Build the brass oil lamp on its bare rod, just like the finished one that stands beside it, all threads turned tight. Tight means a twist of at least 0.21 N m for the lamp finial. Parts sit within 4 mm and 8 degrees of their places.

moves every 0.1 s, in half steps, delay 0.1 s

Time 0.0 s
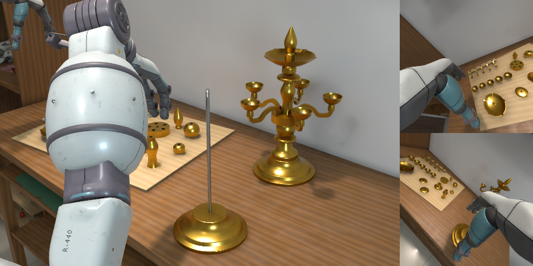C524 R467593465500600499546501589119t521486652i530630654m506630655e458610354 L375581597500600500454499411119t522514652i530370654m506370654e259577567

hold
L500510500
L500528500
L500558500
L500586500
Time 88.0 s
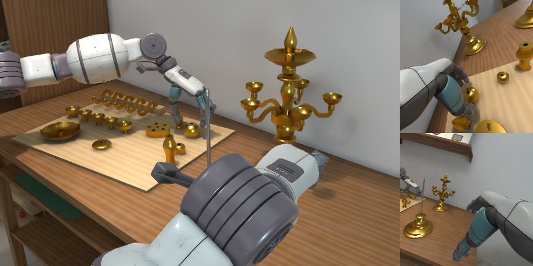C524 R524594389503586551564459565119t521486652i530630654m506630655e427631314 L489646592502600499405503532066t521485653i534399655m509399654e356601576

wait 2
L500514497t500499500i500502500m500502500e497500500
L502528496t500498500i500501500m500501500e499504499
L502536496t501490499i499505499m500505499
L501532499t500498500i500502500m500502500
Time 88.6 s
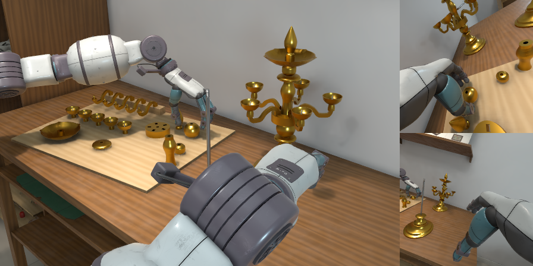C524 R524594389503586551564459565119t521486652i530630654m506630655e426631314 L489648591502600499405503532064t521484653i534400655m509400654e356602576

L501520499t500493500i500504500m500504500
Lt499504500i500499500m500499500
Lm500499500
Lt499500500i500502500m500501500
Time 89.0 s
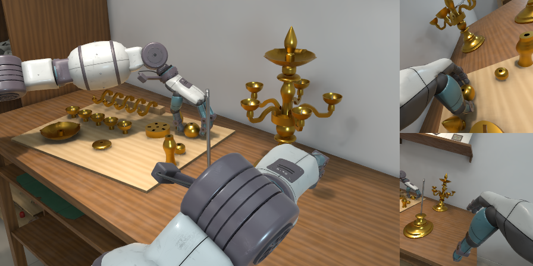C524 R524594389503586551564459565119t521486652i530630654m506630655e427631314 L489653591503600499405503532055t522478653i534403655m509403654e356603575

Lt500495500i500505500m500504500
Lt500495500
Lt500496500i500505500m500504500
Lt500496500i500505500m500504500
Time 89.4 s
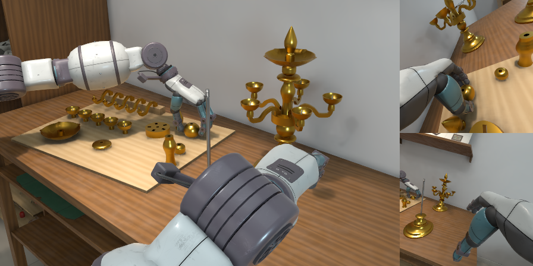C524 R524594389503586551564459565119t521486652i530630654m506630655e427631314 L489653591503600499405503532051t521477653i534406655m509405654e356603575

Li500505500m500504500
Lt500501500i500501500m500504500
Li500499500m500504500
Lt501495499i500503499m500501499
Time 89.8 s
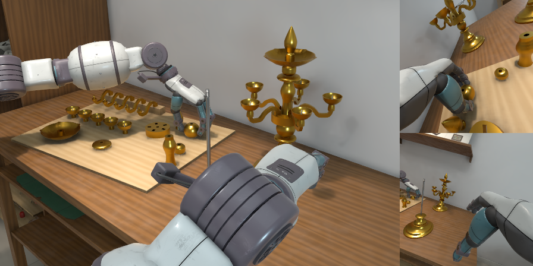C524 R524594389503586551564459565119t521486652i530630654m506630655e427631314 L489653591503600499405503532047t521477653i534410655m509410654e356603575

Lt502484498i499508499m500504499
Lt502475495i499512498m500508497
Lt502475494i499512498m500510497
Lt502475494i499514497m500511497
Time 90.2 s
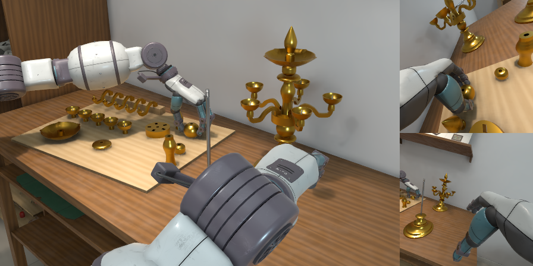C524 R524594389503586551564459565119t521486652i530630654m506630655e427631314 L489653591502600499405503532043t521474653i534411655m509411654e356603575

hold
L500498500
L500488500
L500476500
L501462499
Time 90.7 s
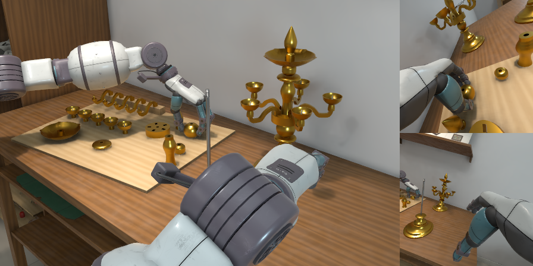C524 R524594389503586551564459565119t521486652i530630654m506630655e427631314 L489653591502600499405502532042t521473653i535411655m509411654e356603575

L500454500
L500462500
hold
hold
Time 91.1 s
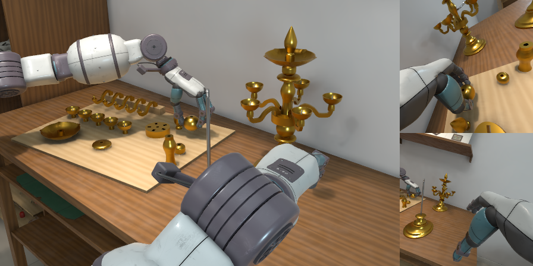C524 R524594389503586551564459565119t521486652i530630654m506630655e427631314 L489646591503600499405503532042t521473653i535411655m509411654e356601577

hold
L500482497
L500464489
L502446462501502499500
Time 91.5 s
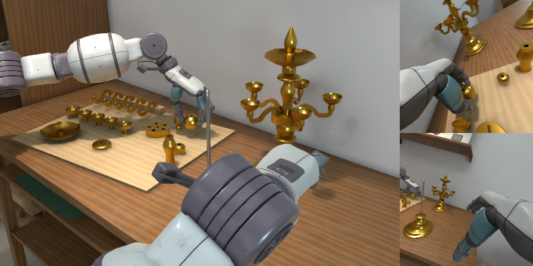C524 R524594389503586551564459565119t521486652i530630654m506630655e427631314 L489645591502600499405502532042t521473653i535411655m509411654e356601577

L504442435
L508436410500504500500
L509430400499506499500e508486503
L511428393499506499500e513484502
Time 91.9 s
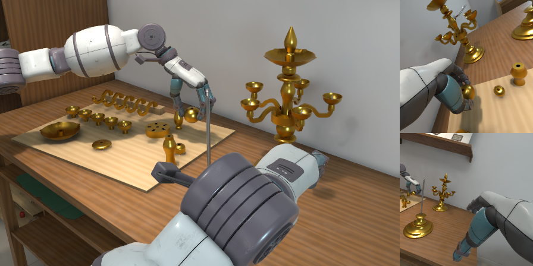C524 R524594389503586551564459565119t521486652i530630654m506630655e427631314 L490634580503600500406503533042t521473653i535411655m509411654e356599578

L508428395500506500500e520484500
L508428395500506500500e527486496
L509428394499506499500e533486494
L511426396499506499500e538484491
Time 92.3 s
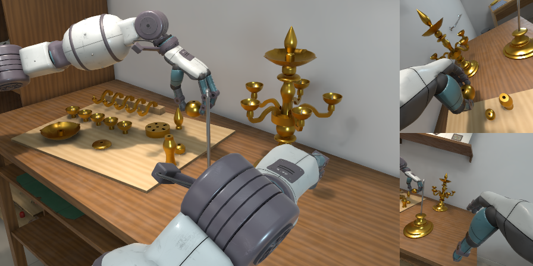C524 R524594389503586551564460565119t521486652i530630654m506630655e427631314 L492621559503600500407503537042t521473653i535411655m509411654e359596578

L509428394497506500500e544482488
L511428396499506501500e547480485
L509426394500506500500e551478484
L509428394500506500500e553478480
